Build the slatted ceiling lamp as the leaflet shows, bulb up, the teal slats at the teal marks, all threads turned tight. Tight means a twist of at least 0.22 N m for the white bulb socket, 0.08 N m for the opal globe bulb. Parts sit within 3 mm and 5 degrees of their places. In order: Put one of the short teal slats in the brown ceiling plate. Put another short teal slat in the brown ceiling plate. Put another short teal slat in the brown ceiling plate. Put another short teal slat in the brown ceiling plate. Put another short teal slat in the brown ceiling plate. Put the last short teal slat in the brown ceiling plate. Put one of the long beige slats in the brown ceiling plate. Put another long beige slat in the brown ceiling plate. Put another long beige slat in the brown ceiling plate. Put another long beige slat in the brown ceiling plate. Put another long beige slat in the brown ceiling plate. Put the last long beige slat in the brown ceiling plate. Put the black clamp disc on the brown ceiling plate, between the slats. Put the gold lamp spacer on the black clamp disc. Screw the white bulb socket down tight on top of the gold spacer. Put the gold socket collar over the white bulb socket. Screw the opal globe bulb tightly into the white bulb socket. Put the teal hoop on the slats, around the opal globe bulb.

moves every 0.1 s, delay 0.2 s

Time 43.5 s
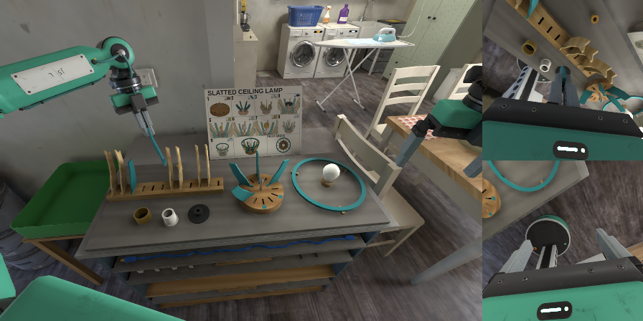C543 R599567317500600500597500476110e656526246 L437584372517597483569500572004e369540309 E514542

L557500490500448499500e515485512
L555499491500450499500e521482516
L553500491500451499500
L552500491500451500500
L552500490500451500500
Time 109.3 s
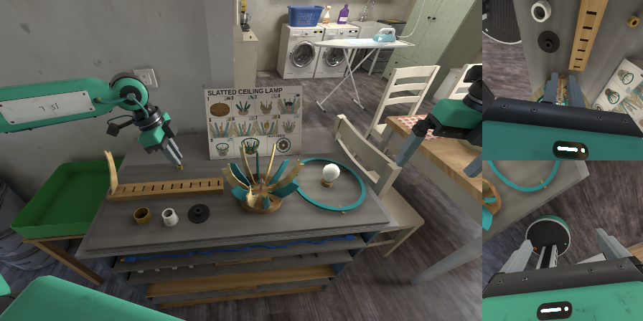C543 R599567317500600500597500476110e656526246 L454595355529596499505500600016e363540301 E514542

L436499521501540500500e499502499
L436499521500541500500
L436499521500541500500
L436499522500540501500
L438499521500538501500e510495514
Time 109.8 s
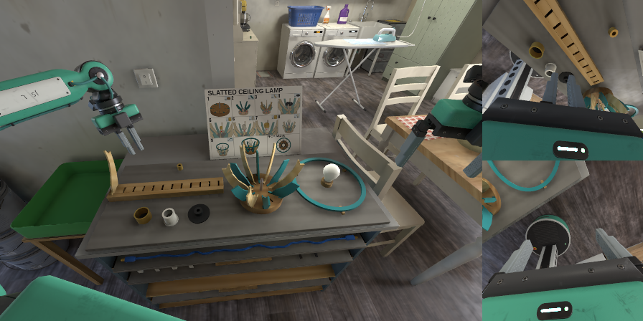C543 R599567317500600500597500476110e657526246 L420595366522595480570499571016e360543297 E514542

L447499518500533501500e511493515
L460502514501526501500
L476513509501516502500
L490526504501508502500
L498537502
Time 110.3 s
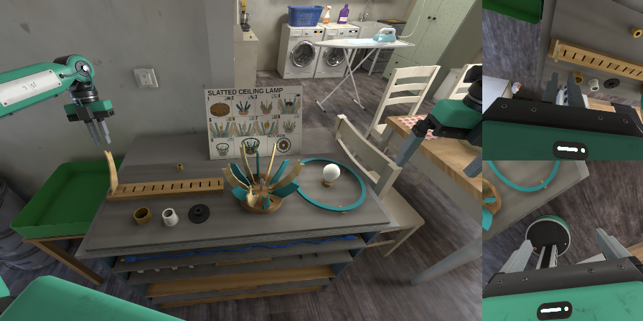C543 R599567317500600500597500476110e657526246 L390596375508595470599498517016e363543302 E514542

L500538500
L501528499
L501516499
hold
L501500499
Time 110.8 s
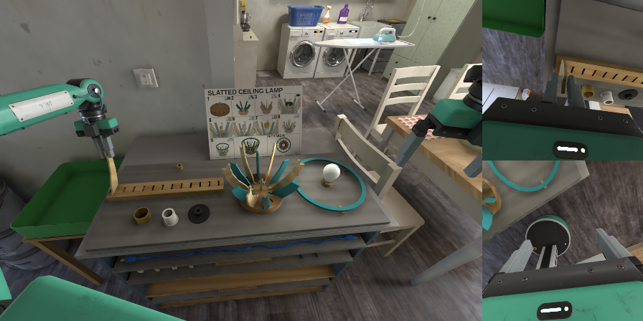C543 R599567317500600500597500476110e657526245 L387613377504595469599499510016e364547303 E514542

hold
hold
L501499499500501500483
L501499498499501501500
hold
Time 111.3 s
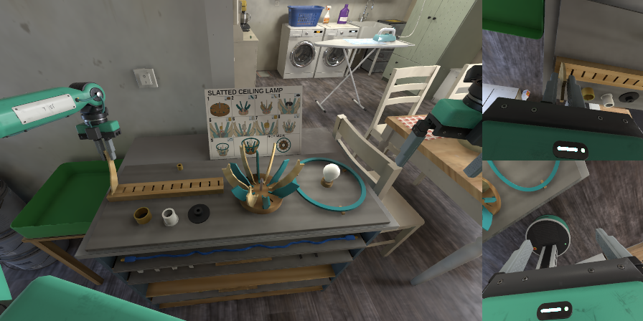C543 R599567317500600500597500476110e657526246 L387614377504595470600499510016e364547304 E514542

hold
hold
L501498498
L501497499
L501495499
L501490499
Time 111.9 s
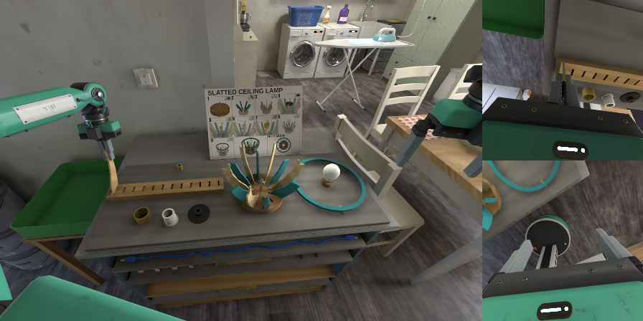C543 R599567317500600500597500476110e657526246 L388614377503595470600500509004e364547304 E514542

L501481498
L502464498e501489499
L505447498500497500500e502483499
L517435495500489500500e502482498
L531432491500480500500e502484498
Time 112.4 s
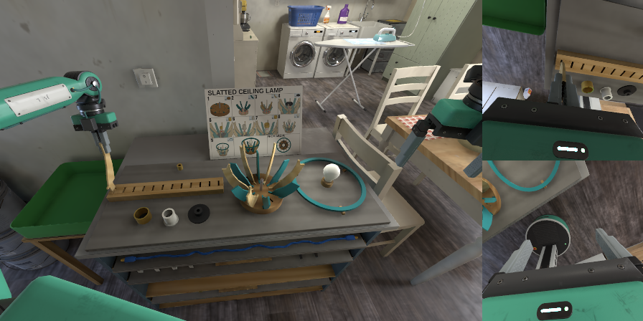C543 R599567317500600500597500476110e657526245 L388603377503595469600500510004e364545303 E514542

L548435487500469500500e502483497
L561443484500460500500e502483497
L567461482500456500500
L569479482500454500500
L569492483500453500500
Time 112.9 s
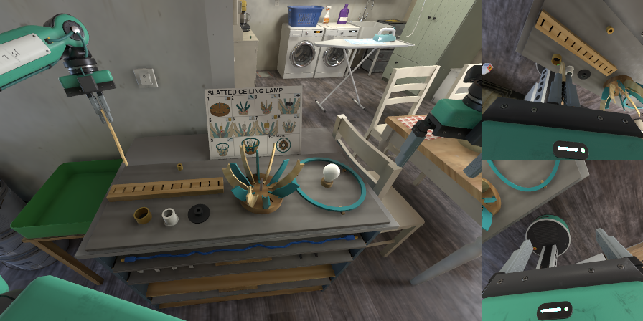C543 R599567317500600500597500476110e657526246 L410571372517596476582500557004e364536301 E514542

L569498484500453500500e503491501
L569500484500454499500e506486503
L568500483501454500500
L567500483501453500500
L567500483500453500500
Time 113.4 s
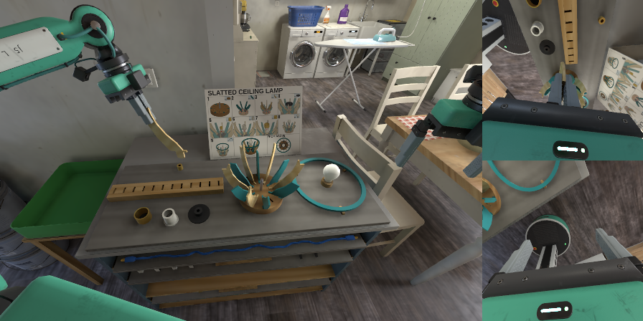C543 R599567317500600500597500476110e657526246 L446568364528596497511500599004e365532301 E514542

L567500483500454500500e536463523
L566501483500454500500e547455524
L565500483500454500500e558451524
L564500482500453500500e570451523
L563500481500453500500e579452518
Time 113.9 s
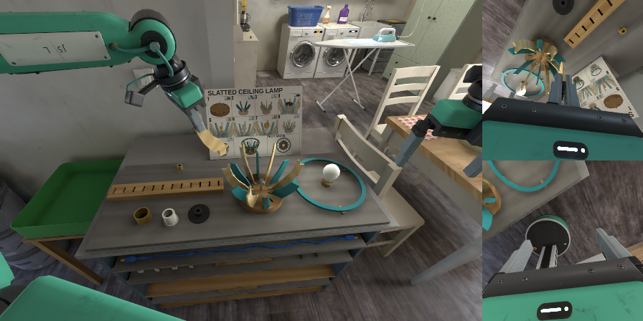C543 R599567317500600500597500476110e656526246 L481568355520596519433499574004e380515310 E514542

L563502481500454500500e587457513
L563510481499453500500e593466509
L562521480499454500500e596478507
L559540480500456500500
L554555482500459499500
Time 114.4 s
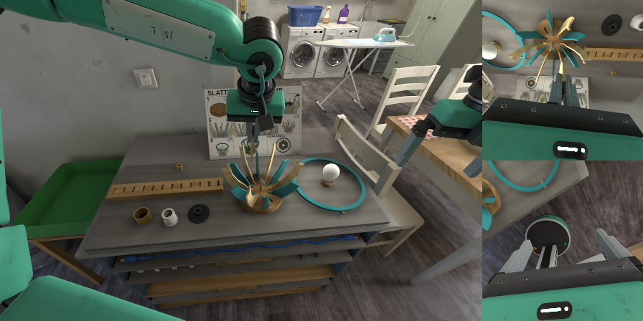C543 R599567317500600500597500476110e656526246 L514571346498596526400499498004e422491318 E514542

L540558486500468499500
L526549490500479499500
L511533494500490499500
L502518497500496499500
L498507498
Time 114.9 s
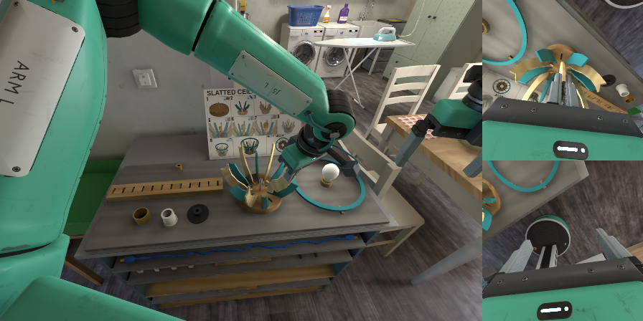C543 R599567317500600500597500476110e655526246 L536597339484597521417499444004e464495322 E514542

hold
hold
hold
hold
hold
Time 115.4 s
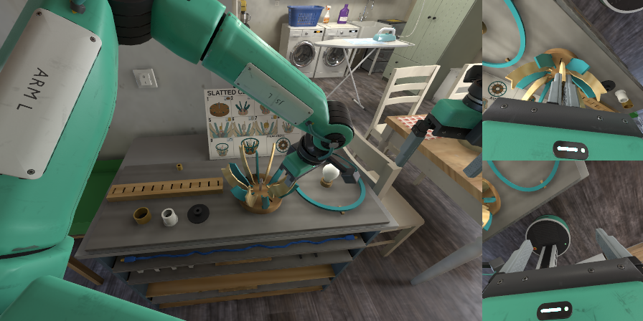C543 R599567317500600500597500476110e656526246 L537600339485597521418499443004e467497323 E514542

L497499500
L496499500
hold
hold
hold
L499505499501500500500
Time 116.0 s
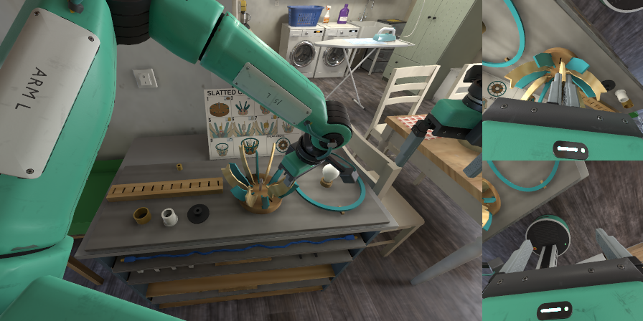C543 R599567317500600500597500476110e656526246 L536600339485597521418499443004e466497323 E514542

L500511499
L500514499501500500500
L499513500
L498515500
L498516499
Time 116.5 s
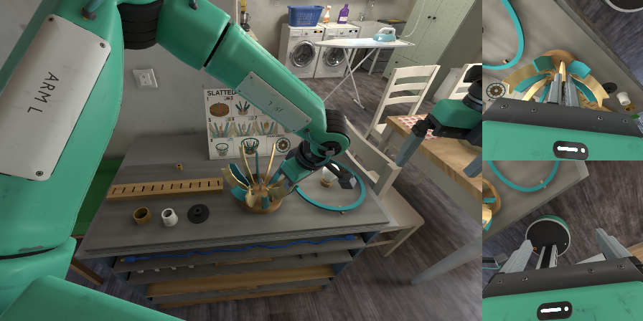C543 R599567317500600500597500476110e656526246 L537605339484596522418500443004e468499324 E514542

L499516499
L499514499
L499508499
hold
hold
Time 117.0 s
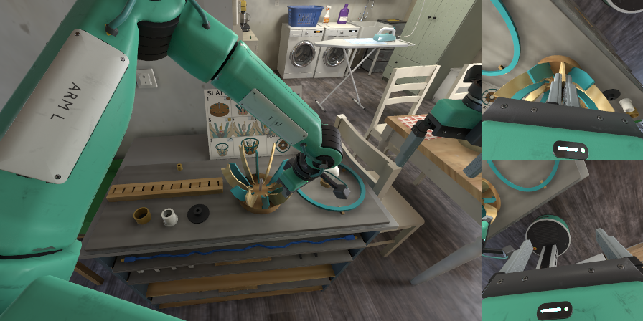C543 R599567317500600500597500476110e656526246 L537613339484596522418500443005e471503326 E514542

hold
hold
L498501500500500500540
L498501500500500500540
L498501500500500500540
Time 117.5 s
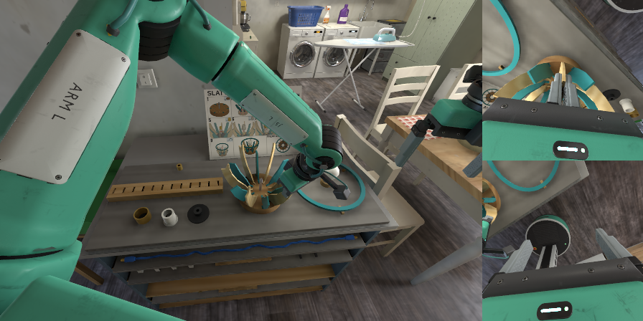C543 R599567317500600500597500476110e656526246 L537613339484596522418500443004e472503326 E514542

L499499499500500500523
hold
hold
hold
hold
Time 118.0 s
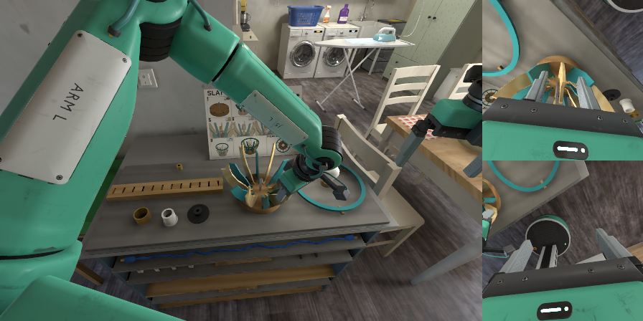C543 R599567317500600500597500476110e656526246 L537613339484596522418500443050e472503326 E514542

L498495500
L498488499
L497475499e492488494
L495460499e484481491
L485455500499500499500e471479493
L470463501497500498500e458483498
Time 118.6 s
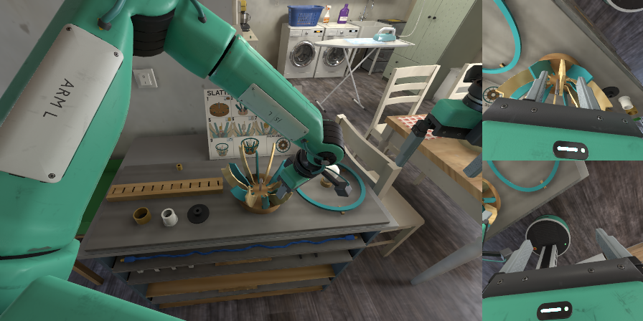C543 R599567317500600500597500476110e656526246 L536608339484596522418500443050e470500324 E514542

L454478502495500497500e446490502
L442491503494499496500
L435501504494499496500
L433507503494500496500e424517505
L433520502494501496500e416543513
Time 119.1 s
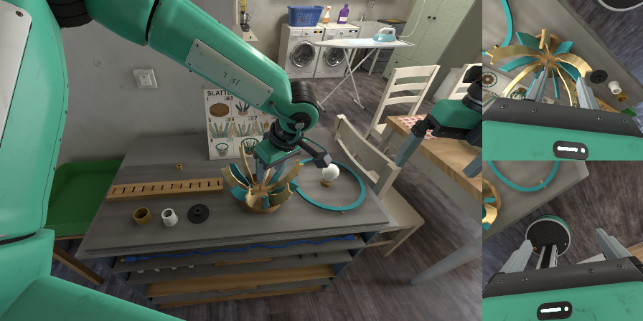C543 R599567317500600500597500476110e656526246 L519593340489598516418500443050e445492322 E514542

L433540502494500496500e420555513
L434556503494500496500e426567508
L439562502494500496500e426584502
L448561501495500497500e440581496
L462554501497499498500e461562493
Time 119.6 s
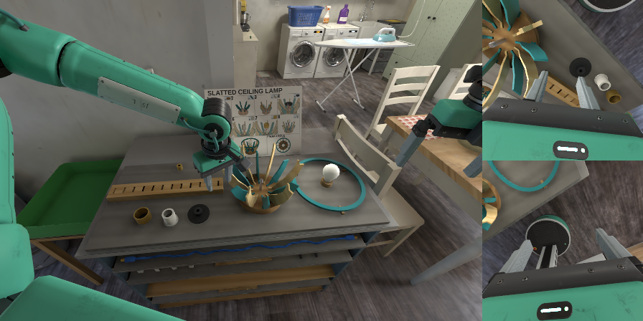C543 R599567317500600500597500476110e656526246 L484609342497600506418501443050e403514326 E514542

L479539500e482537496
L492523499500500500500
L499511499
hold
hold
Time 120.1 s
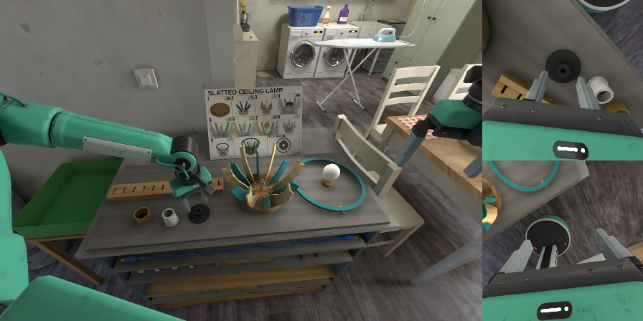C543 R599567317500600500597500476110e657526246 L467634343500600500418500443050e384542324 E514542

hold
hold
hold
L501500499
L502500499
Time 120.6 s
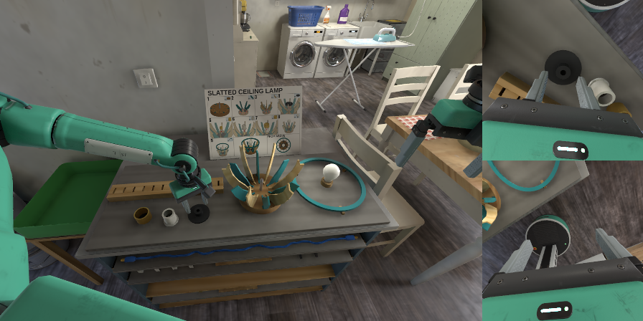C543 R599567317500600500597500476110e656526246 L467635343500600500418500443050e384542324 E514542

L501499499
hold
hold
L499502499
L499506498
L499511498
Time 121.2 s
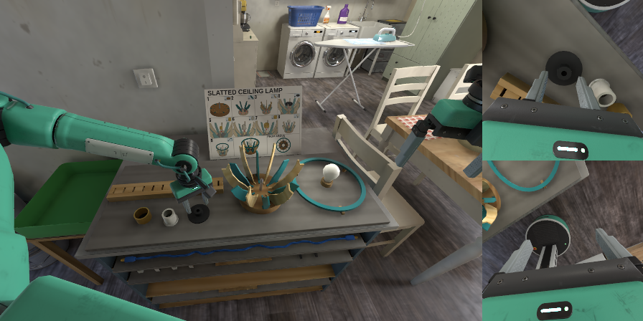C543 R599567317500600500597500476110e656526246 L468635343500600500418500443050e385542324 E514542

L499515497
L500514498
L500510499
hold
hold
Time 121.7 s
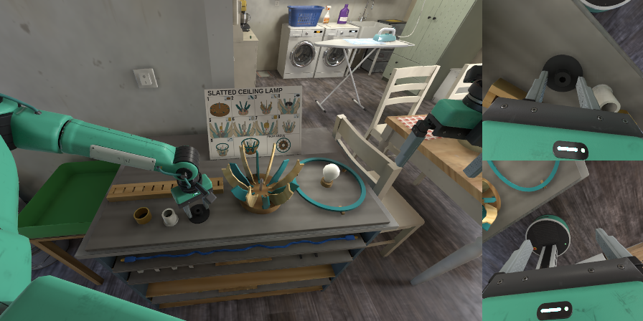C543 R599567317500600500597500476110e656526246 L468641342500600500418500443050e386545326 E514542

L500499499
hold
L499500499500499500460
L499499499500499500460
L500499499500500500460
L500499499
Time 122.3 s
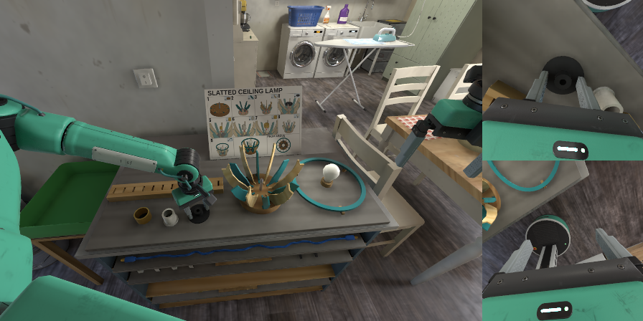C543 R599567317500600500597500476110e656526246 L467642342500600500418500443040e386546326 E514542

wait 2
L500500498
L500499498
L500498499
L500496500
L500494499
